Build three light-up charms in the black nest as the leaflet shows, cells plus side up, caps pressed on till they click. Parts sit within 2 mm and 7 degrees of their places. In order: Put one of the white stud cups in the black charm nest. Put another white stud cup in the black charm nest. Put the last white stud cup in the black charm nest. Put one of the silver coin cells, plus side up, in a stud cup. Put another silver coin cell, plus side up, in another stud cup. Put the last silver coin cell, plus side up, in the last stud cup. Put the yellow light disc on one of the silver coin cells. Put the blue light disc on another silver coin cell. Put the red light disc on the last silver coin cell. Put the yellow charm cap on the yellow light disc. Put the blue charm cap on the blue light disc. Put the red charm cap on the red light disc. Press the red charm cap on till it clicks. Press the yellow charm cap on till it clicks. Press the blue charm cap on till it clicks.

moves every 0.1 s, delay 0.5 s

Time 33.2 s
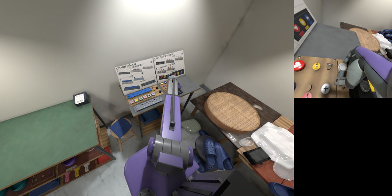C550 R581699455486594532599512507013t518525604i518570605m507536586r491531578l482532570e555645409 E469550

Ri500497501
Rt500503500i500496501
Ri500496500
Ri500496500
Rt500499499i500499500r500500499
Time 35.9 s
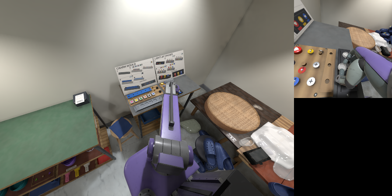C550 R571693436487594532599512507004t518530604i518565605m507534580r492530572l483531564e546639392 E469550

hold
hold
R501503500
R501506500
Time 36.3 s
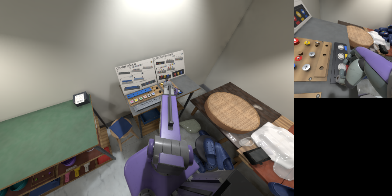C550 R566695429487594532599512507004t518530604i518565605m507534580r492530572l483531565e542641383 E469550

R501507500i501497498m500500499r500500498
R500506499
R500504499
R500503499
hold
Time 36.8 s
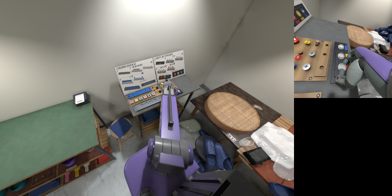C550 R566696429486594532599512507004t518530604i518565605m507534580r492530572l483531564e542641383 E469550

hold
hold
Rt499501499i500498499r500500499
Rt500501500i500499500
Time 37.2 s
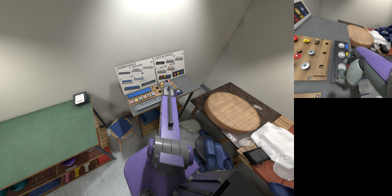C550 R566698429486594532599512507004t518530604i518564604m507534579r492530572l483531564e542643383 E469550

Rt500499500i500501500r499500500
Rr499500500
Rt500499500i500501500r500500499
Rt500498500i500501500r500500499
Rt500496500i500503500
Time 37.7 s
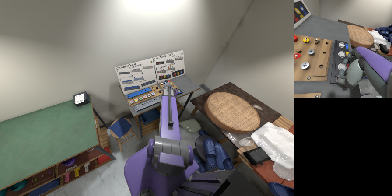C550 R566698429486594532599512507004t518530604i518564604m507534579r492530572l483531564e542643383 E469550

Ri499504501m500501503r500500502l500501502
Ri499504501m500501505r500501503
Rm499501506l500500502
R500499500r500501503l500501502
R500497500i499502500l500501502
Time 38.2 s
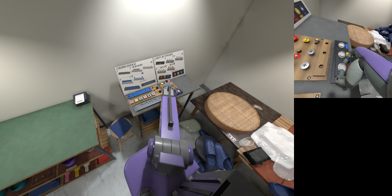C550 R566698429486594532599512507007t518528604i518566605m507534579r492530572l483531564e542643383 E469550

R500494500l500500503
R500490499t499500500l500500503
R500486499m500501501
R500484500r499500501
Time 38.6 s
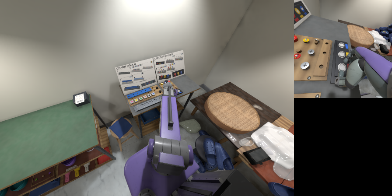C550 R566698429486594532599512507012t518525604i518569605m506535585r492531575l482532566e542643383 E469550

R500484500
R500487500i500499500
R500490500
hold
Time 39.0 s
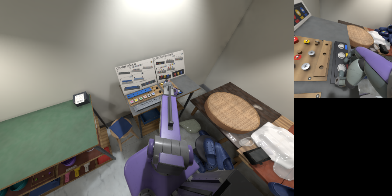C550 R566696429486594532599512507013t517525604i517571605m506535586r492531577l482532569e542642383 E469550

hold
hold
R501499503499500499500
R502499509498500499500
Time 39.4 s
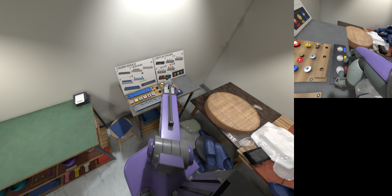C550 R566690429486594532599512507013t517525604i517571605m506536586r491531578l482532570e542637383 E469550

R505499519495499498500
R508499529493499497500t500502500i500498500
R511499539490499495500t501505500i501495500
R513499546489500495500
R514499550487499494500i501495500
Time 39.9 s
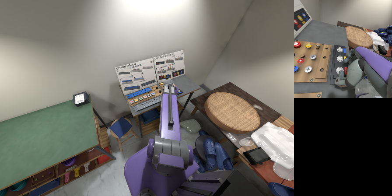C550 R567690429487594531599512507013t517525604i517570605m506536586r491531578l482532570e542636384 E469550

R514500550487499494500i500495499
R512503544489499495500t500501500i500495499
R510506537491500496500t500502500i501495499
R507510526494500497500t500503500i501495499
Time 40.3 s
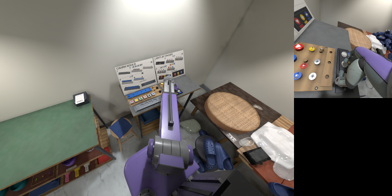C550 R569690439490597523599509507011t517527604i517569605m506536586r491531578l482532570e543636397 E469550

R505512516496500498500t500504500i501495499
R502510507t500504500i501495499
R501506502t500504500i501495499
Rt500504500i500496499
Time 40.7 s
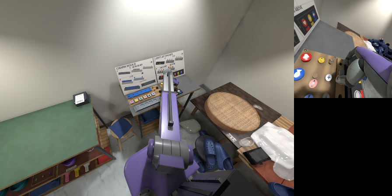C550 R575690456497600507600503507004t518530604i518563605m506536586r491531578l482532570e545636423 E469550

Rt500504499
Rt500504499
R500499499t500504500
Rt500503500
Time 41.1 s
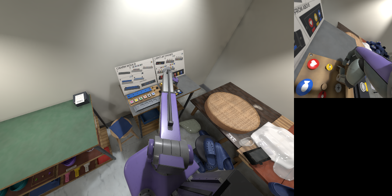C550 R577694464500600500600500506000t518534605i520557604m506536587r491531578l482532570e546641433 E469550

R500500499t500503500
R500502499t500503499
R500504499
R500506499t500500498i500497498m500500499r500500498
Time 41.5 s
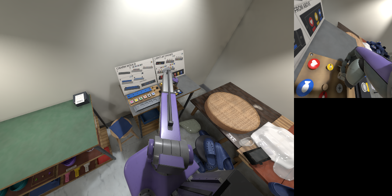C550 R577695464500600500600500506000t518539604i520553603m506536587r491531578l482532570e546641433 E469550

R499506499i501497498m500498496r500499496l501500498
R499505499l501499496
R499504499m500498496r501499496
R499503499t500502499m500499496r500499496l501500497
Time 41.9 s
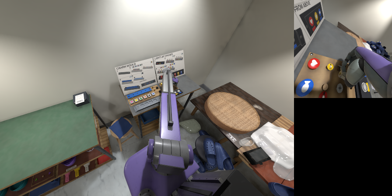C550 R577696464500600500600500506000t517542605i520554603m506536587r491531578l482532570e546642433 E469550

R501502499r500499496l501500498
R502500500m501500497r500499496
R504499500r500500497l501500499
R503499500
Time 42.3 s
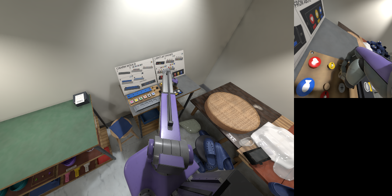C550 R577698464500600500600500506000t517540604i520552602m506535583r491531576l482531567e546644433 E469550

R502499500r500500498
hold
hold
hold
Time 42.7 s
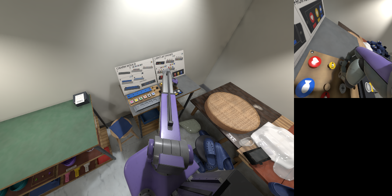C550 R577699464500600500600500506000t517540603i520552602m507534579r492530572l483531564e546645433 E469550

R500495499
R500491499
R500484499
R501480498
R502479497
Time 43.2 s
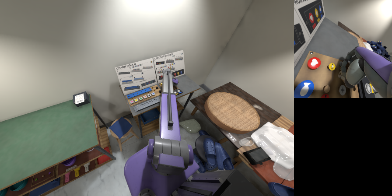C550 R578699464500600500600500506000t517540603i520552602m507534579r492530571l483531563e547645434 E469550

R504482496
R506489495
R507495494
R506498494
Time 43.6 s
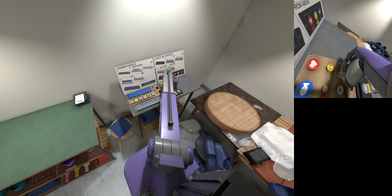C550 R578696464500600500600500506000t517540603i520552602m507534579r492530571l483531563e547642434 E469550

R505499496
hold
R501499499
hold
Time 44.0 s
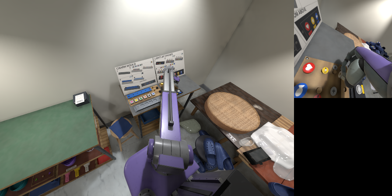C550 R579690463500600500600500507000t517540603i520552602m507534579r492530571l483531563e548637432 E469550

hold
Rt503502500i499502501m500500501
Rt521511502i497518511m499504516r499501506l501500502
Rt538525496i497557510m497544543r497517531l498506517
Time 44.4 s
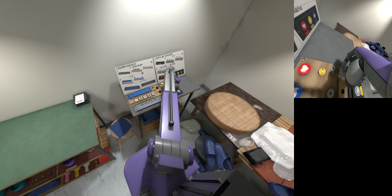C550 R581690462500600500600500507000t517540603i520552602m507534579r492530571l483531563e550637431 E469550

Rt542540485i504574497m494593533r492567546l488530537
Rt526547474i505568480m499605503r492603520l479569529
Rt503543472i508537479m501577478r494591496l479579505
Rt494527479i506515488r498550480l487557487
Rt494511491i503500500m501509492l497519490
Rt498493505i496479518m499485512r500497502l499504496
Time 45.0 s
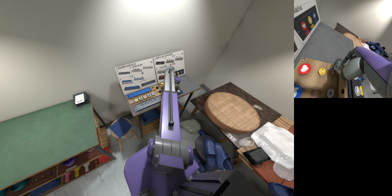C550 R581690462500600500600500506000t545554605i517586616m505553610r490536590l482533573e550637431 E469550

Rt494478513i491448528m499438524r502459518l501488507
Rt483465513i492424522m500406505r505417507l509451511
Rt470457503i497432508m502411479r507408479l516430496
Rt470463494r506436466l518435475
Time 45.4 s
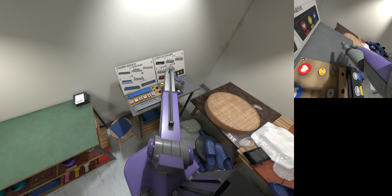C550 R581690462500600500600500506026t560602574i525639594m504647600r483635600l460612589e550637431 E469550

Rt480476494i501484497r504474473l517465471
Rt490488495i500495499m501494492
Rt495497497m501496492r501497492l502497493
R500499499501499499500t497498498
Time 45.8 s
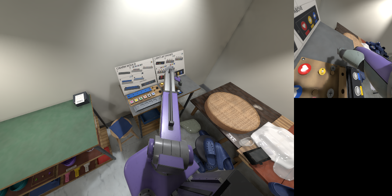C550 R581690462500600500600500506000t548578588i516578623m503573620r486577617l464584601e550637431 E469550

R500499500502499500500t499499498l500499498
R500499500506500500500t499499499
R500499501510500501500t499500499
R500500500514500501500
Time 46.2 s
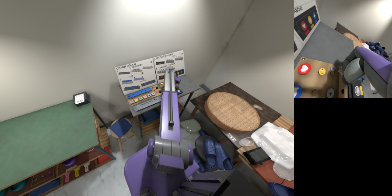C550 R581690462500600500600500506000t523546582i517552620m506539593r491534584l480533573e550637431 E469550

R500500501517500501500
R500501502518500501500
R499502502517500501500
R499504501513500501500
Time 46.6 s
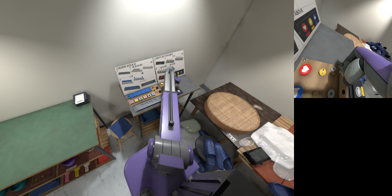C550 R581690462500600505600500507000t522545580i518550619m506537588r491532578l480532571e550637430 E469550

R500507500509500501500
R500508500506500500500
R500507500
hold
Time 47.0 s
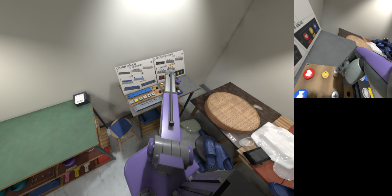C550 R581690464498597525600500507000t522545580i518550619m506537587r491532578l480532570e550639422 E469550

R500501500
hold
hold
hold
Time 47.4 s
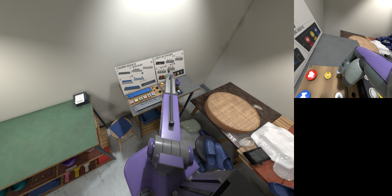C550 R581693464498593536600500507000t522545580i518550619m506537587r491532578l480532570e550643417 E469550

R500503499
R500508499
R500510499
R500509500
R500506499
R500504499
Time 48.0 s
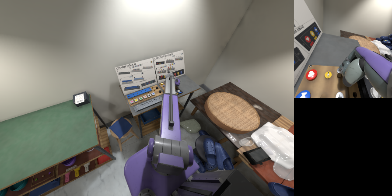C550 R581694465498593537600500507000t522545580i518550619m506537587r491532578l480532570e550644416 E469550

R499502500
R499502501
R498502503
R497502505
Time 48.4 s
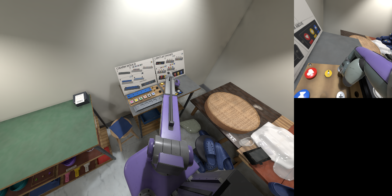C550 R581697465498593537600500507000t522545580i518550619m506537587r491532578l480532570e550647417 E469550

R495502506
R495502507
R496502506
R496502506
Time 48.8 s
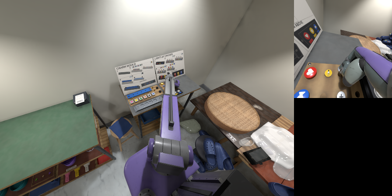C550 R581698465498593537600499507000t522545580i518549619m506537587r491532578l480532570e550648417 E469550

R497502504
R498501503
R499501502i500502501
R499500501
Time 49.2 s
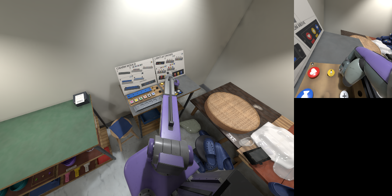C550 R580698467498593537600499507000t522545580i518549619m506537587r491532578l480532570e549648419 E469550

R500497500
R500492500i499503501
R500485500i499501500
R500480499
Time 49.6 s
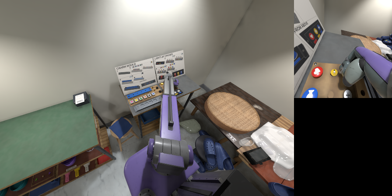C550 R579698468498593537600499507000t522545580i518549619m506537587r491532578l480532570e548648420 E469550

R500479499i500499500
R500482499i500499500
R500489499
hold
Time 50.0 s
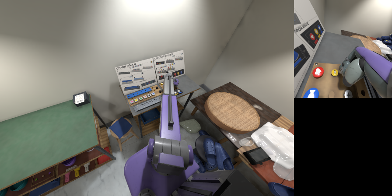C550 R579697469498593537600500507000t522545580i518551620m506537587r491532578l480532570e548647420 E469550

R500498500
hold
hold
Rt499500502i499503501
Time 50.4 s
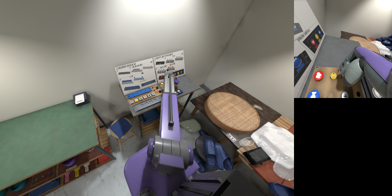C550 R579690469498593537600500507000t522545580i518550619m506537587r491532578l480532570e548641420 E469550

R500499499t498497516i498516504
Rt496479535i498529504l501501500
Rt494458539i498545499
Rt495448526i500535497l502501500
Rt497461510
Rt499482501i500511497
